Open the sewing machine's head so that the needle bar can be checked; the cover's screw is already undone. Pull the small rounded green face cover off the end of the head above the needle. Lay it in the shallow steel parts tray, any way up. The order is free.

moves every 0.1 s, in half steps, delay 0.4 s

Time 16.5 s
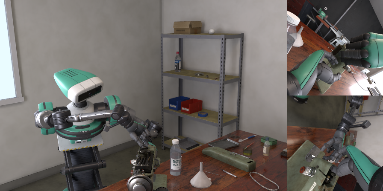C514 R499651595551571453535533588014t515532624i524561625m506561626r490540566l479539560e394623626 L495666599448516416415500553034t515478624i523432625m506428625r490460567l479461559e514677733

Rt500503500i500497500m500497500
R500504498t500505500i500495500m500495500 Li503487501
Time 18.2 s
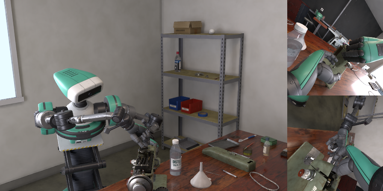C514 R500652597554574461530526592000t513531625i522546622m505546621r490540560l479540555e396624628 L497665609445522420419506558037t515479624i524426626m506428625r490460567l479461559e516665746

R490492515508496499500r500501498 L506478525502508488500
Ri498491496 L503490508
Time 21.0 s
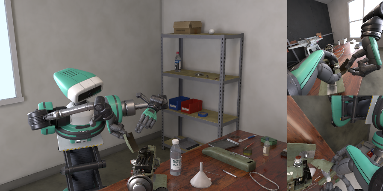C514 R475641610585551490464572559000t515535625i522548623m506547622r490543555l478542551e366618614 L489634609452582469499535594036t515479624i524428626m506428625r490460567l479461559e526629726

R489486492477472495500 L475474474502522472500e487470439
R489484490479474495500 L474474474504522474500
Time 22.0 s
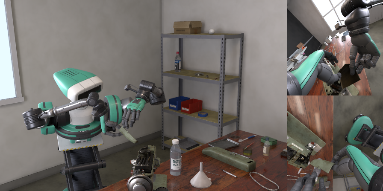C514 R470634606589543513455589510000t515535625i522548623m507547623r490543555l478542551e362617614 L480623596483598487544519587036t515479624i524428626m506428625r490460567l479461559e518612698

hold
L500500500
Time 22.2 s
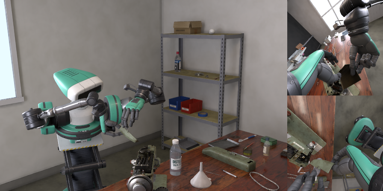C514 R470634606589543513456589509000t515535625i522548623m507547623r490543555l478542551e361617614 L479623595484598487545519587036t515479624i524428626m506428625r490460567l479461559e518612697

Rt499521492m498493495 Lt500499501i500503500m500501501
L500504500t500496501i500506500m500504501
L500508500t500496500m500505500
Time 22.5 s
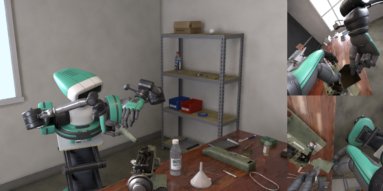C514 R470634606589543513456589509000t515535625i522548623m507547623r490543555l478542551e361617613 L480623595484598487545519587036t515479624i524428626m506428625r490460567l479461559e518612698

L500516498498502500500t500494500i500506500m500506500
L500524498498502502500t500494500i500506500m500506500
L501528496t500495500i500506500m500505500
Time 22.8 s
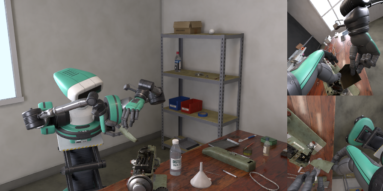C514 R470634606589543513456589509000t515535625i522548623m508548622r490543555l478542551e361617614 L480623595484598487545519587033t515478625i524431626m506429626r490460567l479461559e518612698

L501530496499500504500t500495500i500506500m500506500
L498528498t500494500i500506500m500506500
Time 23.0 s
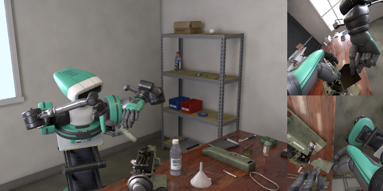C514 R470634606589543513456589509000t515535625i522548623m508548622r490543555l478542551e361617614 L480625595484598487546519587026t515475625i524434626m506433625r490460567l479461559e518612698

L496528497i500506500m500506500
L496520497t500494500i499507500m500506500
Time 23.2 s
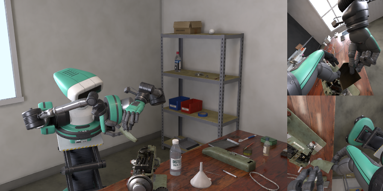C514 R470634606589543513456589509000t515535625i522548623m507548622r490543555l478542551e361617613 L480628595483598486546520587019t515471625i524438626m506436626r490460567l479461559e519614698

Rt499520492m498491495 L498512498t500494500i499506500m500506500
L500506500t500499499m500506499
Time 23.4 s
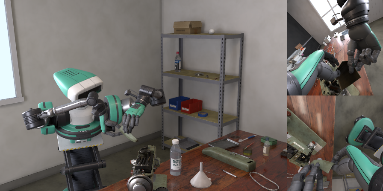C514 R470634606589543513456589509000t515535625i522548623m507548622r490543555l478542551e361617613 L480632594482597486545521587012t515468625i524442626m506440626r490460567l479461559e520615699

Lt500495498i499503498m500502498r500500499
Lt500487495i499506497m499503497r500500497l500500498
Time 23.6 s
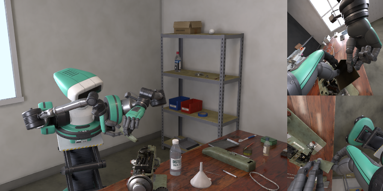C514 R470634606589543513456589509000t515535625i522548623m507548622r490543555l478542551e361617614 L479634594482597486545521587005t515465625i524445626m506444626r490460567l479461559e520616699

L498498500t501480492i498508496m499505496
Lt501481492i498509496m499506497r500500497l500500497
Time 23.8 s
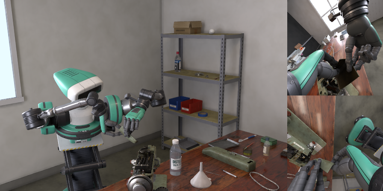C514 R470634606589543513456589509000t514535625i522548623m503546621r490543555l478542551e361617614 L479635594482597486545521587001t516464625i524448626m506447626r490460567l479461559e520616699

Li497510496r500500497
Rt498521492m502492495 Lt501482493m500506497r500500497l501499498
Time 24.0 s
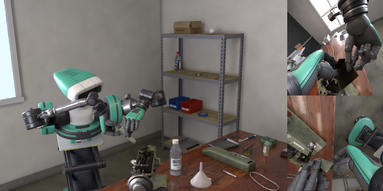C514 R470634606589543513456589509000t514535625i522548623m503545621r490543555l478542551e361617614 L479635594482597486545521587000t516463624i523449625m506448624r490460565l479460559e520616699

Lr500500497l501499498
R500500502t498517494i499493497m502493495 Lr500500497l500499498
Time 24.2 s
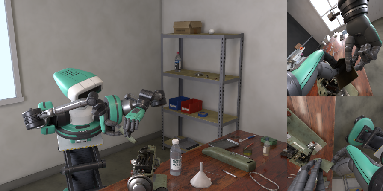C514 R470634606589543513456589509000t514535625i522548623m503545621r490543555l478542551e361617614 L479635594482597486545521587000t516461624i524449625m506449624r490460563l479460557e520616699

Rt499506498i500497499m500497498
Rt500499500i500501500m499500500 Lr500499497l500500498
Rt500499500m499502500
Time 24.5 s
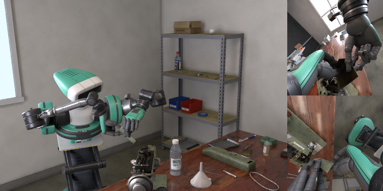C514 R470634606589543513456589509000t514535625i522548623m504546621r490543555l478542551e361617614 L479635594482597486545521587000t516461624i523449625m506449624r490460561l479460555e520616699

Rt500499500i500503500m499502500 Ll500499498
Rt500499499i500503500m499503500
